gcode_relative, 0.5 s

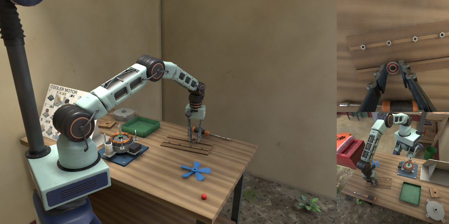R 669 125 37, 0 0 -100, -64 77 0, 30. Base. Camera -184 -870 742, 52 76 -39, 82 -57 0

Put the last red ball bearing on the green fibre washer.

G91 G1 X-51.5 Y20.9 Z50.7 A0.0 B0.0 C0.0 S19.8
